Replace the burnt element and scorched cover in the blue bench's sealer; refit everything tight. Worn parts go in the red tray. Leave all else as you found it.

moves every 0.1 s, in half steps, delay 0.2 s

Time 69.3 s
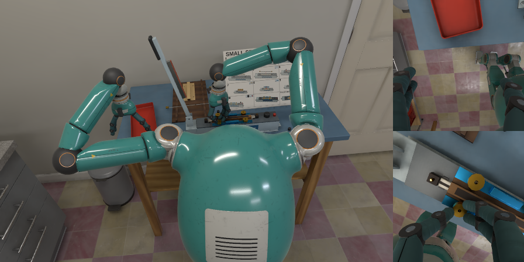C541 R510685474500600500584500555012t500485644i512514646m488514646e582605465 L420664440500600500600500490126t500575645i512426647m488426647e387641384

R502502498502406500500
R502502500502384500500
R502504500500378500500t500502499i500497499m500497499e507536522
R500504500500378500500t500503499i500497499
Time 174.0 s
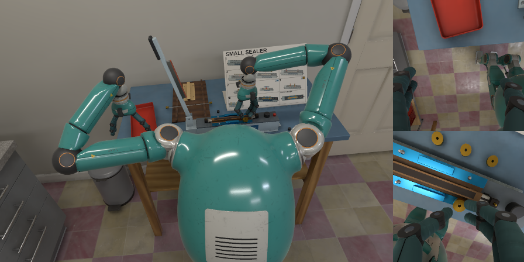C541 R540681475500600500590500544017t500482645i512517647m488517647e612610458 L420664440500600500600500490126t500575645i512426647m488426647e387641384

R500520500t500504499i500496499m500496499
R500510500t500503500i500496500m500496500
R500504500t500503499i500497499m500497499
Rt500507498i500494498m500494498
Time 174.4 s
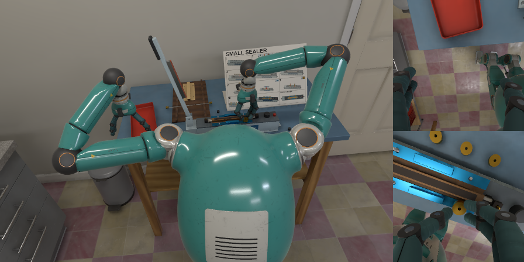C541 R540684475500600500590500544015t500483645i512516647m488516647e612611459 L420664440500600500600500490126t500575645i512426647m488426647e387641384

Rt500501500i500499500m500499500
Rt500505498i500495498m500495498
Rt500509496i500491497m500491497
R498502500500492500500t500512494i500488495m500489495
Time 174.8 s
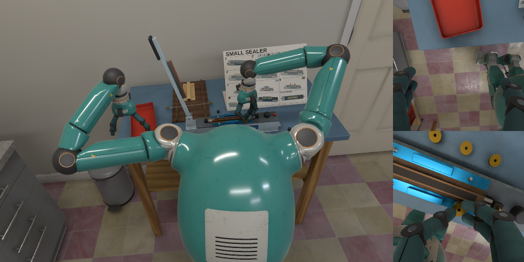C541 R540684475500600500590500544007t500488644i512513646m488512646e612611460 L420664440500600500600500490126t500575645i512426647m488426647e387641384

R498502498502452500500
R498502498502406502500e505522512
R500502498500384502500t500510496
R500502498502380500500m500489496e505526514
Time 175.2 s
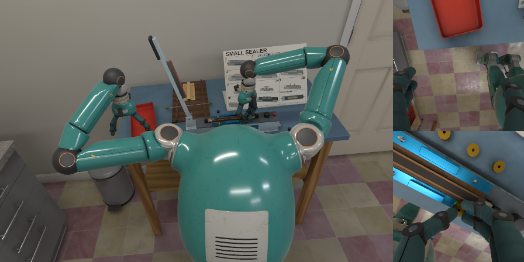C541 R540685475500600500577500564004t500490643i512512646m488512646e612612460 L420664440500600500600500490126t500575645i512426647m488426647e387641384

R500502498502380500500
R500504498500378502500e505528514
R500502500500378502500
R500502500502378502500e505526512
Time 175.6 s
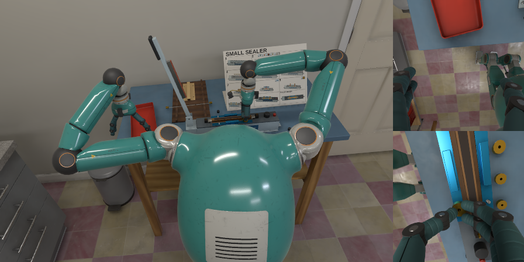C541 R540684475500600500510500599004t500490643i512512646m488512646e614618463 L420664440500600500600500491126t500575645i512426647m488426647e387642384

R500502500502378500500
R500502500502380500500t500509496i500490496m500490496e501524512
R500502500500382502500t500508496
R500502500500380502500i500491496m500491496e503524510
